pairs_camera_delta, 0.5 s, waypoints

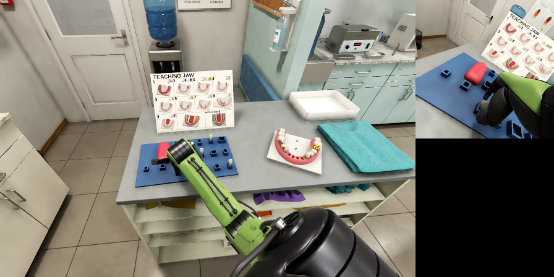R -126 121 784, -6 75 66, -16 -66 74, 19, tips 15 23 124, 15 71 125, 7 43 74, -10 40 66. Base. Head -42 42. Camera 663, 0 -74 -67

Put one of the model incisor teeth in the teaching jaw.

position x=+0 y=-2 z=+1 rotation rx=+0.1 ry=+0.1 rz=+0.0 grip=-8 thumb thumb_x=+0 thumb_y=+6 thumb_z=+0 index index_x=+0 index_y=-7 index_z=+0 middle middle_x=-1 middle_y=+0 middle_z=+0 ring ring_x=+0 ring_y=+0 ring_z=+0 | base forward=+0 left=+0 turn_left=+0.0
